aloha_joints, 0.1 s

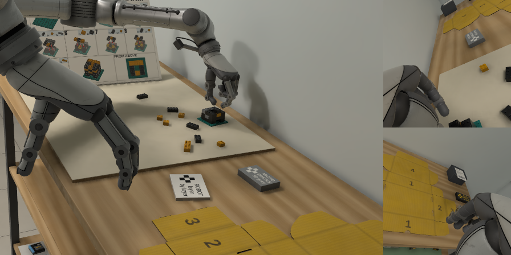R joints 62 110 -49 117 -86 61 -148, 492 -400 280, 0 0 -100, 100 0 0, 104, tips 9 -10 133, 25 112 135, 7 113 135, -11 113 131. L joints 48 67 -42 77 104 -58 -35, 714 443 62, 2 -10 -99, -72 69 -9, 9, tips 17 -33 122, 18 -69 124, 7 -47 78, -11 -44 69. Torso joints 670. Base. Camera 619 -997 598, 2 92 -39, 100 2 8
[0.844, 1.177, -0.731, 1.342, 1.823, -1.004, -0.606, 0.09, 0.017, -0.033, 0.122, 0.018, -0.069, 0.124, 0.007, -0.047, 0.078, -0.011, -0.044, 0.069, 1.074, 1.921, -0.850, 2.050, -1.503, 1.057, -2.581, 1.00, 0.009, -0.010, 0.133, 0.025, 0.112, 0.135, 0.007, 0.113, 0.135, -0.011, 0.113, 0.131, 0.670, 0.000, 0.000, 0.000]

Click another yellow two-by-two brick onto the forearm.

[0.859, 1.189, -0.723, 1.348, 1.826, -1.023, -0.592, 0.09, 0.016, -0.033, 0.122, 0.018, -0.069, 0.124, 0.007, -0.048, 0.079, -0.011, -0.044, 0.071, 1.074, 1.921, -0.850, 2.050, -1.503, 1.057, -2.581, 1.00, 0.009, -0.010, 0.133, 0.025, 0.112, 0.135, 0.007, 0.113, 0.135, -0.011, 0.113, 0.131, 0.670, 0.000, 0.000, 0.000]
